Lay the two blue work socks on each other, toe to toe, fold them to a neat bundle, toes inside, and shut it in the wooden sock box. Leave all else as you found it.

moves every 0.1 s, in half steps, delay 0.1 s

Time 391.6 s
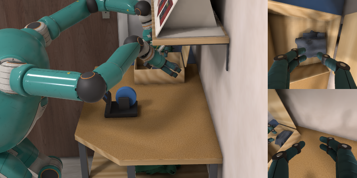C524 R530656654563558552550521416039t500471645i512527646m488528647e460632557 L519667724533594499594467497024t500519643i512476645m488478645e444615769

R539494554499482470500 L402476510499500508500
R539496554499482468500 L397480510499500510500t500504501
R539496556499482468500 L394482512499500512500
R539494556499482470500 L394482512499500514500e441486530
R539494552497482472500 L399482510501500512500
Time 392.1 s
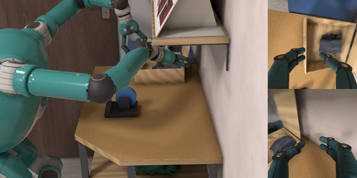C524 R542654672567538564569500428039t500471645i512527646m488528647e467639570 L488661727526597499597474498038t500528646i512473647m488473646e424611783

R535494548499484472500e514506540 L407484509501500512500
R526494537500488478500e511504533 L429488507499500510500
R516498524499494486500 L455492506499500508500
R509500509 L478496502
L494498499
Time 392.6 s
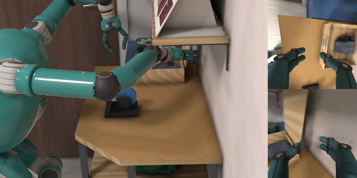C524 R548653681566528569574487434039t500471645i512527646m488528647e470640577 L471658729519598500598481498038t500529646i512473647m488473646e415610787

R500500500500500500500
R500500500
hold
R500500500
R501500508
R500500520
R500500536
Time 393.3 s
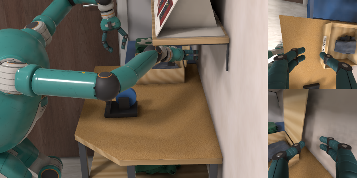C524 R549653682566528569574487434039t500471645i512527646m488528647e470641579 L471658729519598500598481498038t500529646i512473647m488473646e415610787

R501500550
R502500557
R500498558
R498498556498498500500
R497496550494498497500
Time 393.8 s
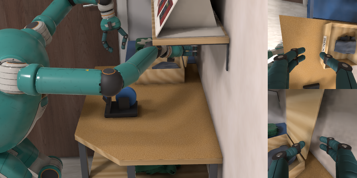C524 R549653696566528570574487435039t500471645i512527646m488528647e472641593 L471658729519598500598481498038t500529646i512473647m488473646e415610787

R493488533489496493500
R488484517481494490500
R486478503475490487500
R480474496471488485500e497436494
R477472494469488485500
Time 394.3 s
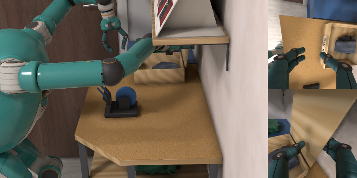C524 R547650703565533569576473441039t500471645i512528646m488528647e473634597 L471658729519598500598481498038t500529646i512473647m488473646e415610787

R472472495469488485500
R471474493467488487500
R465474492467486489500
R458476494469486491500
R454480497469484491500
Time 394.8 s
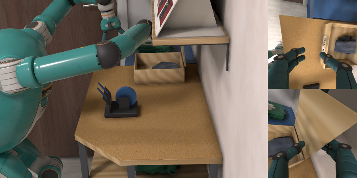C524 R537642700561545565577446466039t500471645i512528646m488528647e470616595 L471658729519598499598481498038t500529646i512473647m488473646e415610787

R448484499469484493500
R440492502469484493500
R433506507468484495500
R435518510470484495500
R441532510470482497500
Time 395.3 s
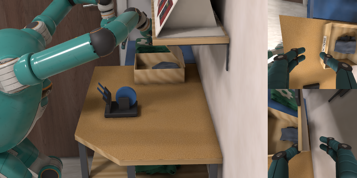C524 R521641701555560558575435496040t500471645i512528646m488528647e467606596 L471658729519598499598481498038t500529646i512473647m488473646e415610787

R447542509472482499500
R453548509474482499500t500501500
R457550510476482498500
R463546508478484496500e498496520
R469542507482484494500t500501500e498496520
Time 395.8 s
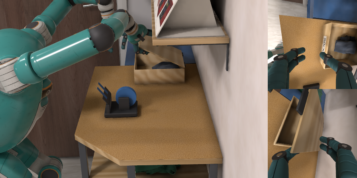C524 R508652703548571551572435523040t500471645i512528646m488528647e467606600 L471658729519598499598481498038t500529646i512473647m488473646e415610787

R475538508487484493500
R481532504489486493500
R488524503492490495500
R492514503496494496500
R496506502498496498500
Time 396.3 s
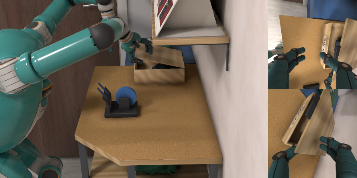C524 R502662704546574548564434540039t500472645i512528646m488528647e467606603 L471658729519598499598481498038t500529646i512473647m488473646e415610787

R498502500
hold
hold
R500500496
R501500490
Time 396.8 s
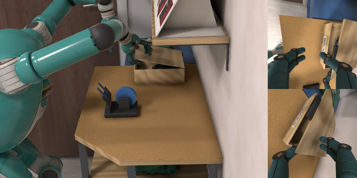C524 R501663704546574549563434541039t500472645i512528646m488528647e467606603 L471658729519598499598481498038t500529646i512473647m488473646e415610787

R500500480
R499500474
R499504468
R498504464
R498498460
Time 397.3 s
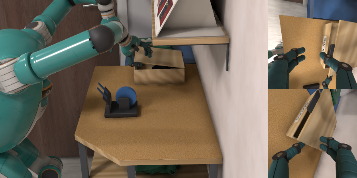C524 R501663697546574549563434541039t500472645i512528646m488528647e467606595 L471658729519598499598481498038t500529646i512473647m488473646e415610787

R499486452
R498466441
R499446434
R499434432
R497436433e466470438
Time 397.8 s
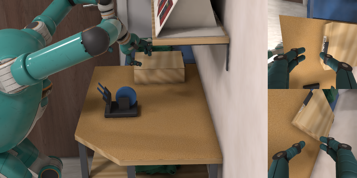C524 R501654682546574549562434541039t500472645i512528646m488528647e463603582 L471658729519598499598481498038t500529646i512473647m488473646e415610787

R497450449
R499466468
R501484486
R500496496
hold
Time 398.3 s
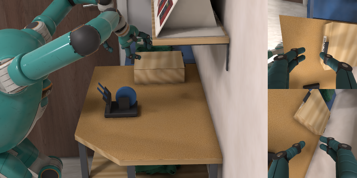C524 R500644672546574549563434542039t500472645i512528646m488528647e457598571 L471658729519598499598481498038t500529646i512473647m488473646e415610787

hold
hold
hold
hold
hold
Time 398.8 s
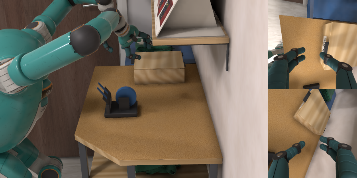C524 R500644672546574549563434542039t500472645i512528646m488528647e457598571 L471658729519598499598481498038t500529646i512473647m488473646e415610787

hold
hold
hold
hold
hold
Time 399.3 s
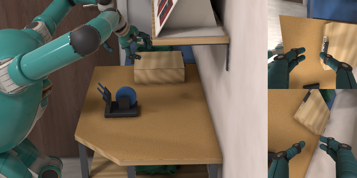C524 R500644672546574549563434542039t500472645i512528646m488528647e457598571 L471658729519598499598481498038t500529646i512473647m488473646e415610787

done
